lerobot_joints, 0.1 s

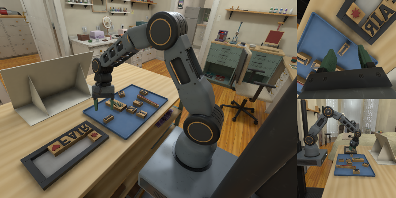R joints -4 29 100 18 65 35, 482 79 936, -23 26 -94, 66 75 5, 58. Torso joints 473. Base. Camera 29 413 1351, 45 -71 -55, -81 -58 8
{"j1.pos": -3.6, "j2.pos": 28.6, "j3.pos": 100.1, "j4.pos": 17.8, "j5.pos": 65.4, "j6.pos": 35.2, "grip.pos": 61, "t1.pos": 472.6, "forward.pos": 0.0, "left.pos": 0.0, "turn_left.pos": 0.0}

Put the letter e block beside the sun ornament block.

{"j1.pos": 5.1, "j2.pos": 29.2, "j3.pos": 98.3, "j4.pos": 22.6, "j5.pos": 63.0, "j6.pos": 44.9, "grip.pos": 61, "t1.pos": 472.6, "forward.pos": 0.1, "left.pos": 0.0, "turn_left.pos": 0.0}
